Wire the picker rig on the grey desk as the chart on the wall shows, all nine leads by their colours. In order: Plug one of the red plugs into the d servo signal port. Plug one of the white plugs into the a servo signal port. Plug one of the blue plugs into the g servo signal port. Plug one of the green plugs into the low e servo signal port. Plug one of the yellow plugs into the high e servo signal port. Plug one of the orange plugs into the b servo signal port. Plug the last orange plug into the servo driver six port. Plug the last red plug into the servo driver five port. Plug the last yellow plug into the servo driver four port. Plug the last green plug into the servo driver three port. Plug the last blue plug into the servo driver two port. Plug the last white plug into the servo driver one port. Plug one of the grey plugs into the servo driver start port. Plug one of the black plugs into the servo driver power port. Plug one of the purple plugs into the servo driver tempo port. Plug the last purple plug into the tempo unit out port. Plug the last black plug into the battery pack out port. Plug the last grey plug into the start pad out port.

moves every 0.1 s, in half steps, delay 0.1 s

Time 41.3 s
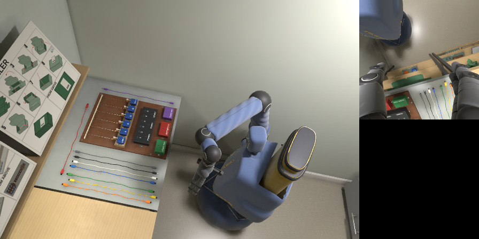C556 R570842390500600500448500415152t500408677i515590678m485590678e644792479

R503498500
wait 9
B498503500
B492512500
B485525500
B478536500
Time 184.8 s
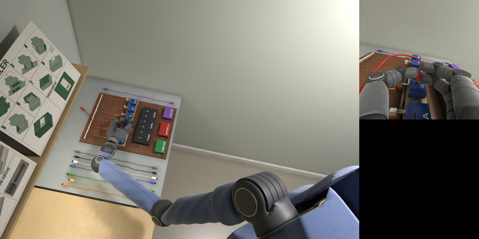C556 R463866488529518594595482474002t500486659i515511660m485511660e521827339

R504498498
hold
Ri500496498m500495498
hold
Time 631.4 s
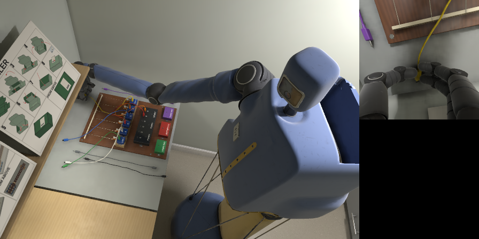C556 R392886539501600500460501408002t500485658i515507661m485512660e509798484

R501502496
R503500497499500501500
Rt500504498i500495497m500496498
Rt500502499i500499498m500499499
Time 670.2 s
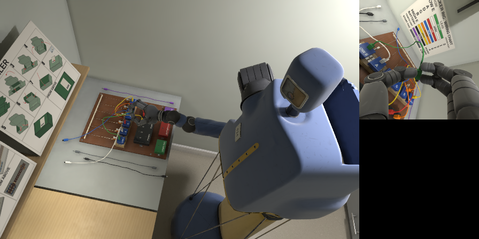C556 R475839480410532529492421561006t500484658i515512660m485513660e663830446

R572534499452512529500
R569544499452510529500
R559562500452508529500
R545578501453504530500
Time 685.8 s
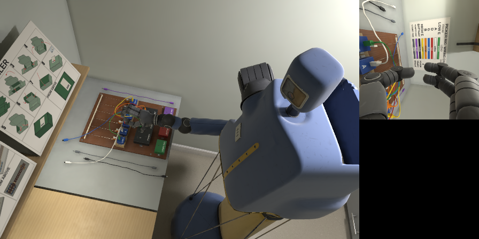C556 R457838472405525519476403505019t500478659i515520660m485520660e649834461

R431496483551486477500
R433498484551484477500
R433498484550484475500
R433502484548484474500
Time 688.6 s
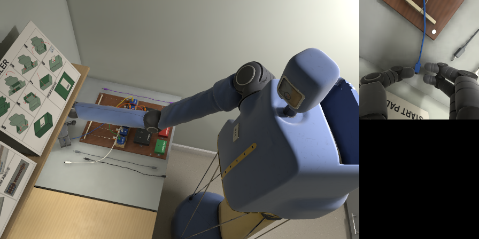C556 R378884456499600500538501407019t500478659i515520660m485520660e507809447

hold
R501496499
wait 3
R504494498
hold
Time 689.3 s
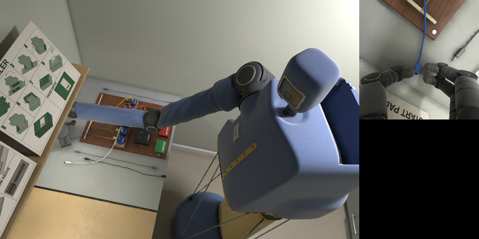C556 R378884456500600500538500408019t500478659i515520660m485520660e506808448

hold
hold
R503496500
R504498501500500497500
R509500502
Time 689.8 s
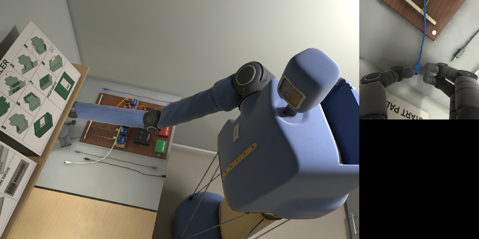C556 R378884456500600500538500407019t500478659i515520660m485520660e506808448

R509500502500502500500
R510500504
R509500502
R509502502
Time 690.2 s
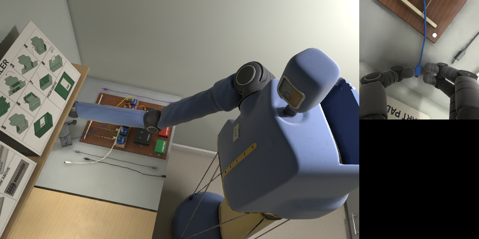C556 R379884457500600500537500407019t500478659i515520660m485520660e508809448

R510502504
R510502504
R504502501
R500502497
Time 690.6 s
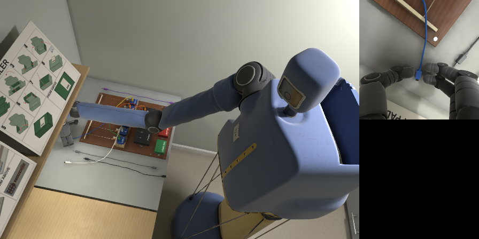C556 R381886458501600500537500407019t500478659i515520660m485520660e509810448

R498502496
R498504496
R497504497
R498504496
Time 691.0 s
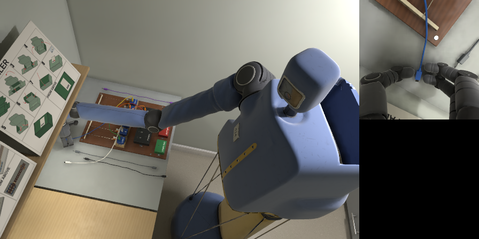C556 R380887458501600500537500407019t500478659i515520660m485520660e507808449

R500504497
R500504497
R497504497
R503496500
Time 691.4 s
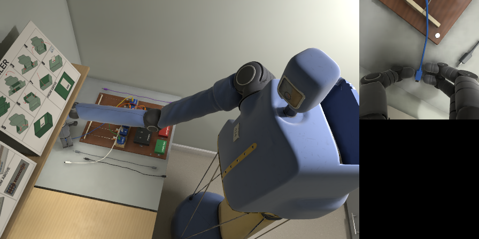C556 R379888457501600500537500407019t500479658i515520660m485520660e506808449

hold
R504496498
Rm500501500
hold
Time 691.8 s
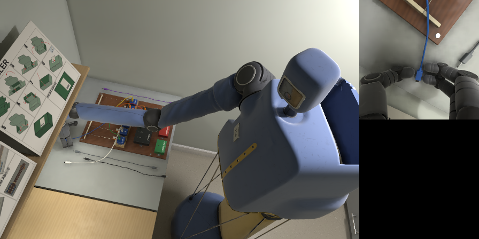C556 R379888458501600500537500407019t500478658i515520660m485520660e507808449

hold
R501494499504498498500
R501492499511496497500
R501492499514496497500
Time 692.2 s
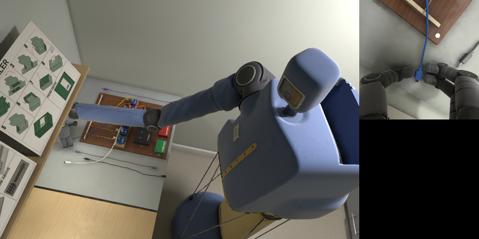C556 R379888458502600504538503408019t500478658i515520660m485520660e506807450

R501492499510496498500
R501494499506496500500
hold
R503496497500500500500
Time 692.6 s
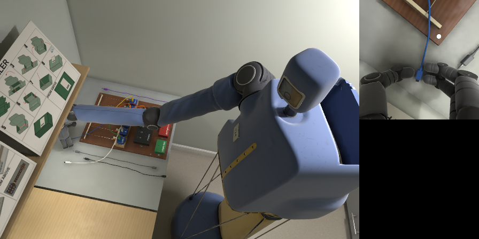C556 R379888458503600509541507409019t500478658i515520660m485520660e506807451

Rt500504500i500496500m500496500
Rt500505500m500495500
Ri500495500m500495500
Rt500503500i500495500m500495500
Rt500503500i500495500m500495500
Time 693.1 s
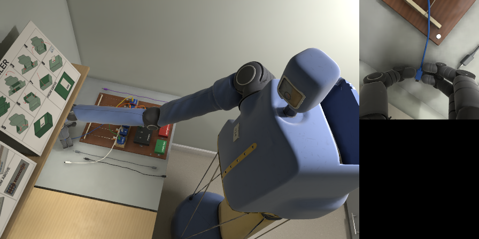C556 R379888458503600509541507409010t500483658i515515660m485516660e506807451

Rt500503500i500495500m500495500
Rt500499500i500495500m500501500
Rt500500499i500499499m500499499
Rt500503498i500498498m500497498
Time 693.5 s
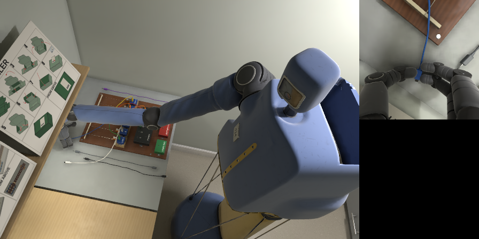C556 R379888458503600509541507409007t500483659i515511661m485513660e506807451

Rt500505498i500497498m500495498
Ri500497499m500496499
hold
hold
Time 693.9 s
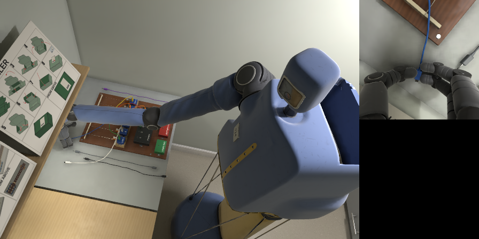C556 R379888458503600509541507409005t500484658i515512660m485513660e506807451

Ri500497498
hold
R503492497
R503488497t500504498m500496498
R501482499
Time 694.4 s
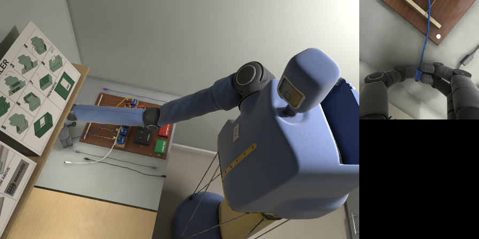C556 R379887458503600509541507409005t500484659i515512660m485513661e506807450

R503478500
R501476499
R503476497
hold
